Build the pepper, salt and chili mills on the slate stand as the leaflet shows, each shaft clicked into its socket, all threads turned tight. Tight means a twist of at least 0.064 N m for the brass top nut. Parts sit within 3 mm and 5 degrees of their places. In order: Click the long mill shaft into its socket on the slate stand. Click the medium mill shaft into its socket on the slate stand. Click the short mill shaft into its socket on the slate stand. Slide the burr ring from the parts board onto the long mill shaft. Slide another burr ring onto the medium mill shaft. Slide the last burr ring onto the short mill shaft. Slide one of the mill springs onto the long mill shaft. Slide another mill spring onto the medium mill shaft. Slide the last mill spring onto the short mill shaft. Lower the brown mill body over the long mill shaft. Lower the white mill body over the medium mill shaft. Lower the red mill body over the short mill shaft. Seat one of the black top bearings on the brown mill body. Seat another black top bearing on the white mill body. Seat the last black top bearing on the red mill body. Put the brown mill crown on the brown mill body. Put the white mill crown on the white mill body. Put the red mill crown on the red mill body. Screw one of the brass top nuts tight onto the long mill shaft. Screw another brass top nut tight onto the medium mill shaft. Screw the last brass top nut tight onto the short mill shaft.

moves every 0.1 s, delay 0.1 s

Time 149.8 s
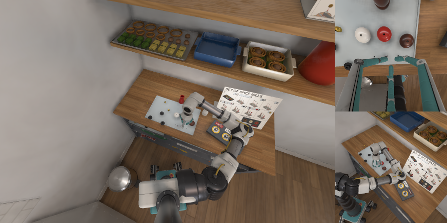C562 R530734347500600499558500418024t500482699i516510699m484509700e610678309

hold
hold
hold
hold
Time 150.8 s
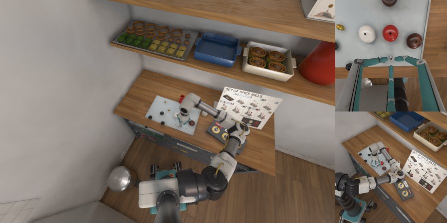C562 R527739349500600500559500419024t500482699i516510699m484509700e607681312

R499516499
hold
hold
hold
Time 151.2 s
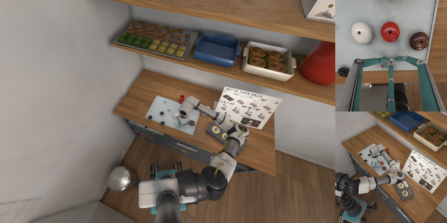C562 R527746349500600500559500419024t500482699i516510699m484509700e607683311

hold
Rt500504500i496497500m505497500
hold
Rt500504500i496498500m505497500
Rt500504500i496498500m505497500
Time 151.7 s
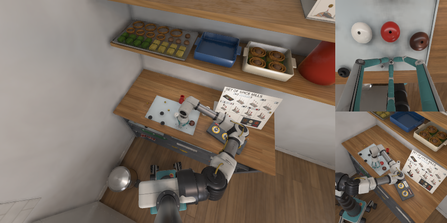C562 R527746349500600500559500419016t500485699i513507699m488507700e607683311

Rt500504500i496498500m505497500
Rt500504500i496498500m505497500
Rt500502499i497498498m504498498
Rt500505498i491495496m509495496
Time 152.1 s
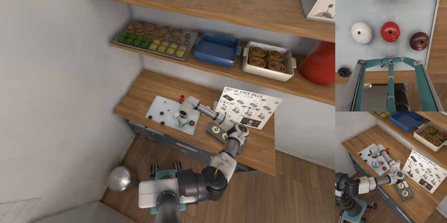C562 R527746349500600500559500419010t500489700i511506700m492505701e607683311

Rt500507497i489494495m511494495
hold
hold
Ri490494496
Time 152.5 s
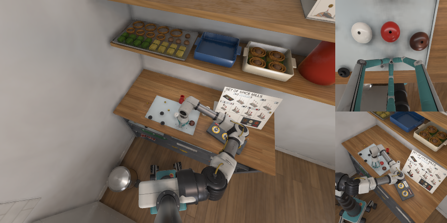C562 R527746349500600500559500419008t500489699i510506699m492504699e607683311

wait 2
R499487499
R500475498
R504466497
R511467495
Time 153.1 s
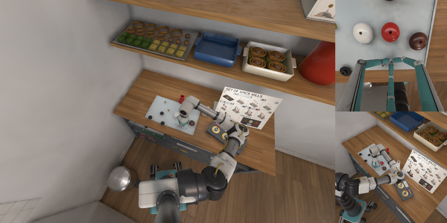C562 R527743349500600500559500419008t500489699i510506699m492504699e607682311

R526467491
R541468487
R553469483
R559470482
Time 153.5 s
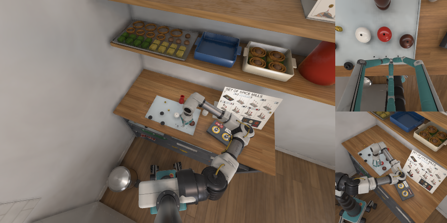C562 R533733347500600500559501419008t500489699i510506699m492504699e613677307

R561472481
R561472481
R561472481
R561471481
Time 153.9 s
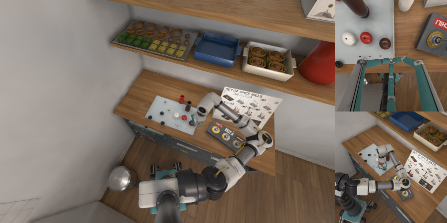C562 R555723340499600501559501419008t500489699i510506699m492504699e627669291

R560470481
R560468481
R559468481
R560468482
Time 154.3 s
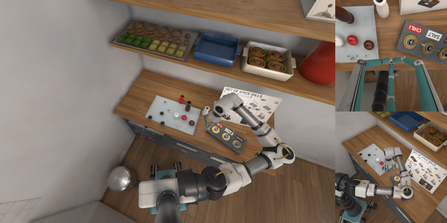C562 R573714335499600501559501419008t500489699i510506699m492504699e636659272

R560470482
R561472481
R560476481e504481450
R558482481e501483454
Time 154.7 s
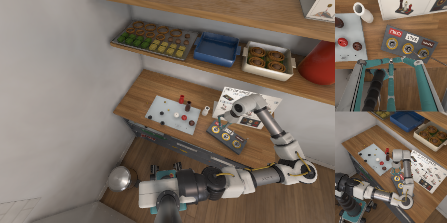C562 R596703329499600500559501419008t500489699i510506699m492504699e640650253

R548488485
R537494488
R520498493
R509502496
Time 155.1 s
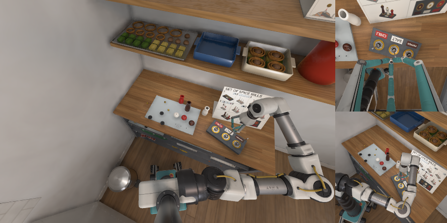C561 R614698323499600500559501419008t500489699i510506699m493504699e640645240

R501503499
R499504499
R498503499
hold
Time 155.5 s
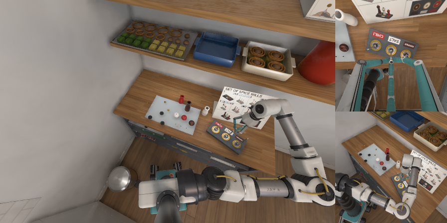C561 R616699323500600500559500419008t500489699i510506699m493504699e640644238

R499501499m511496495
hold
hold
hold
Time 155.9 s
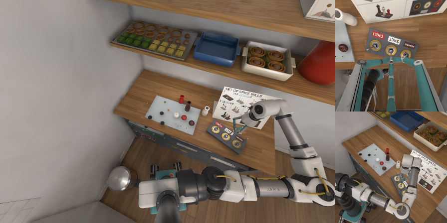C561 R616701323500600500559500419008t500489699i510505699m493505699e640644238

Rm509495496
hold
hold
R497504498
